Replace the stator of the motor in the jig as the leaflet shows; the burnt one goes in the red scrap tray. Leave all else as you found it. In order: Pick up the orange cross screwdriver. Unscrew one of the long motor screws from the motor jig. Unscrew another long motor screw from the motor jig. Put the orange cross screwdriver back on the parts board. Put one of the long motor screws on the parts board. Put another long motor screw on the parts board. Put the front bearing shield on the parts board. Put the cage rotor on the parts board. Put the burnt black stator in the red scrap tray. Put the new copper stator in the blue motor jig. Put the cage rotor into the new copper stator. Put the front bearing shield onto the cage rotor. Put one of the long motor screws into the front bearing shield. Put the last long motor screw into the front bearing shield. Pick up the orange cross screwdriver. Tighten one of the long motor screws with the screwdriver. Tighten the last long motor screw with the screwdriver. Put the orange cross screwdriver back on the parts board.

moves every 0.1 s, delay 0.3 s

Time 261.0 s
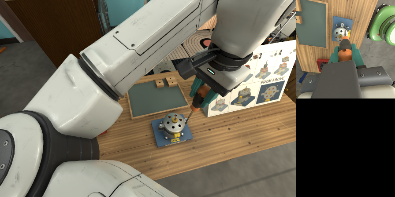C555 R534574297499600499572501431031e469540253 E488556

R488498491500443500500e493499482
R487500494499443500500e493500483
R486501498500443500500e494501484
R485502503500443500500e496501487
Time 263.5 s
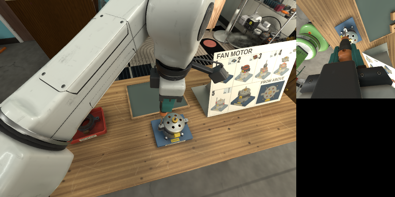C555 R513581300503600499517500599031e463540235 E488556

R499503499500556501500e500498501
R499502499500556501500e501503502
R498502499500556500500
R498502500500556500500
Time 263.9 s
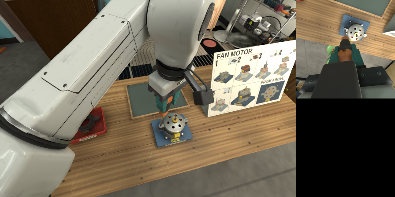C555 R513581299501600498582500557031e463540236 E488556

R498502500500556500500e498496497
R498502501500556500500
R498502501500556500500e500503499
R499502501500556500500
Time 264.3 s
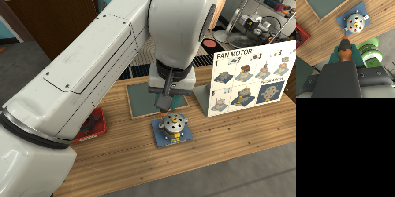C555 R512581299499600498598500481031e463541236 E488556

R499502502501556501500
R499502502500556500500
R500502502500556500500
R500502502501556500500
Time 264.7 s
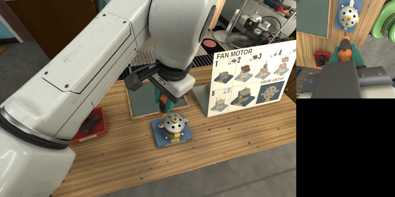C555 R511581299498600499555500416031e463540236 E488556

R501502502501556500500
R501502502500556500500
R502502502500556500500
R502502502500556500500
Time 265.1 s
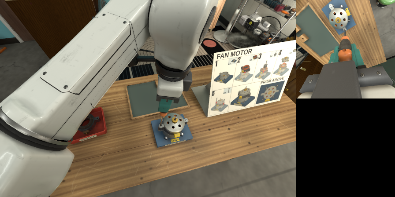C555 R511581300498600501478500402031e463540235 E488556

R502502501500556500500
R502501501500556500500
R502501500500552500500
R501498500500534500500
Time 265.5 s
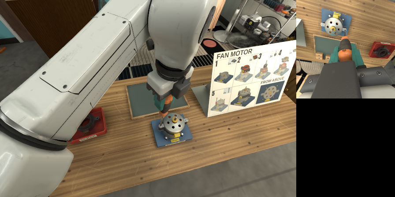C555 R511581301499600502410500456031e463540235 E488556

R501495500500510500500
R499495500500479500500
R499497499500455500500
R498499499500443500500
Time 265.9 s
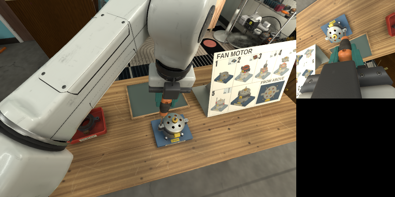C555 R512581301500600502400500502031e463539235 E488556

R499499499500441500500
R499500498500441500500e501499502
R499500498500441501500e499492501
R499499498500441501500
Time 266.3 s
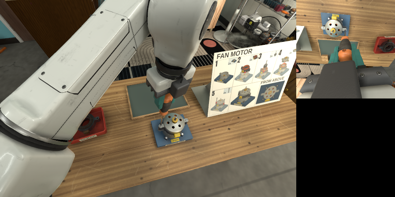C555 R511580301499600502425501434031e464541236 E488556

R500499498500441500500e500500501
R500500497500441500500
R501500497500441500500e500503500
R502499498500441500500e500498501
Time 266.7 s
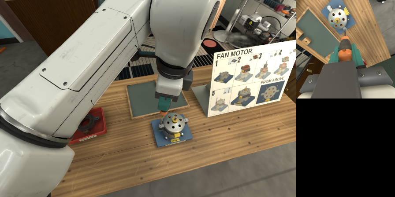C555 R511580300497600501489500401031e463540236 E488556

R502499498500441500500e499494500
R501500499500441500500
R501500499500441500500
R502499500500440500500e500503500
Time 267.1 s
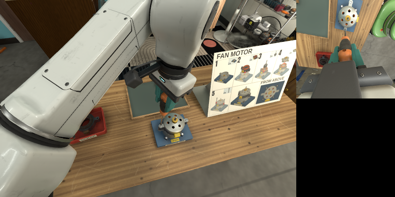C555 R511580299498600498568500426031e464540236 E488556

R503499500500440500500e499495499
R503499500500441500500
R502500500500441500500e500501499
R502500501501441500500
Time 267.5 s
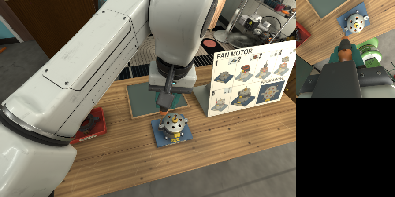C555 R512580299499600497600501503031e464541236 E488556

R501499502501441500500e501502500
R501499502500441500500e498497497
R501500502500444500500e499495499
R501503501500464500500
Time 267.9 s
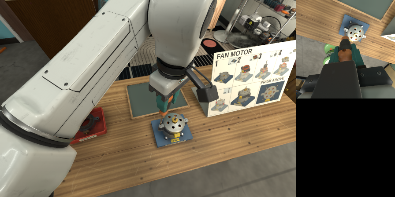C555 R513580299501600498563500578031e464541236 E488556

R501506500
hold
R500502500500500500500
hold
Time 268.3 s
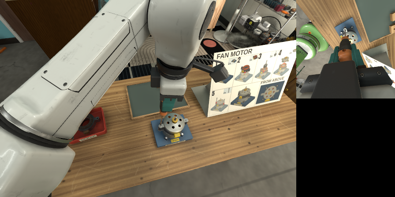C555 R513581300502600499505500600031e463540236 E488556

hold
hold
R500502499500524500500e499496499
R499502498501548500500
R499502498501559500500
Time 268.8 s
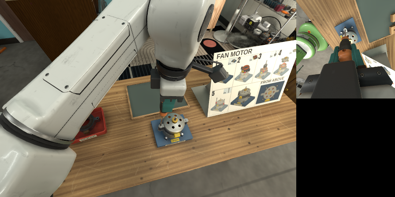C555 R513581300502600499504500600031e463541236 E488556

R499502498500560501500
R498502499500560501500
R498502499500560500500
R497502500500560500500
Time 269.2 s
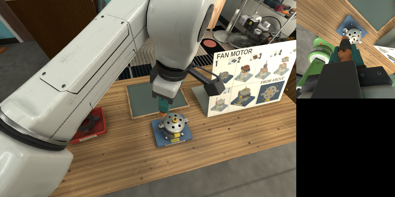C555 R513581299502600499554500584031e463540235 E488556

R498502500500561501500
R498502501501561501500
R498502501501560500500
R498502502500560500500
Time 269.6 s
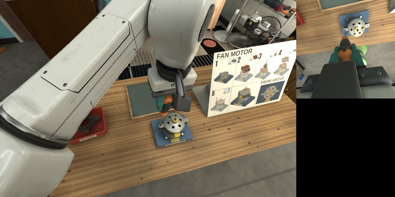C555 R512581299500600497600500503031e463539236 E488556

R498502502500560500500e501506500
R499502502501560500500
R499502502501560500500
R500503503501561500500
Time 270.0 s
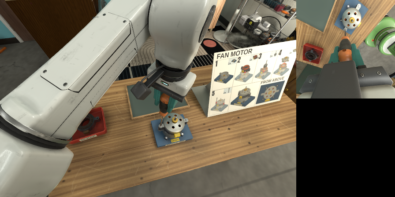C555 R511581299498600498575500434031e463539236 E488556

R500503503500561500500
R501503502500560500500
R501503502501560500500
R502503502501561500500
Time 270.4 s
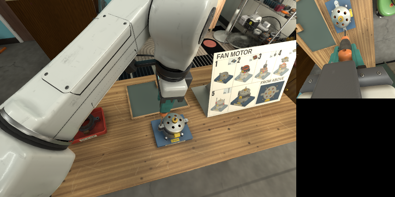C555 R511582300498600500500500400031e463540235 E488556

R502503502500561500500
R502503501500560500500
R502502500500556500500
R502499500500537500500
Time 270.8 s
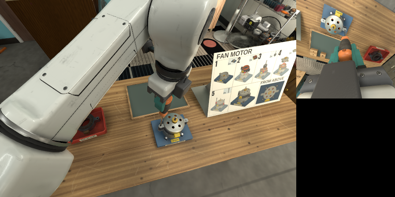C555 R511582301499600502424500435031e463540235 E488556

R501496500500511500500e501504502
R499496500500479500500e501505502
R498498500500455500500e499500499
R498499499500444500500e499495499
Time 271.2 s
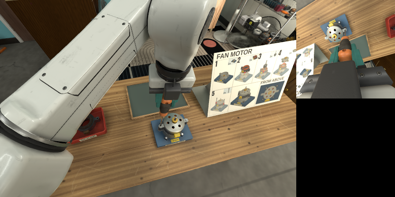C555 R512582301500600502400500502031e463540235 E488556

R498499498500441500500
R499499498500441500500e500500501
R499499499500441500500
R499499498500441500500
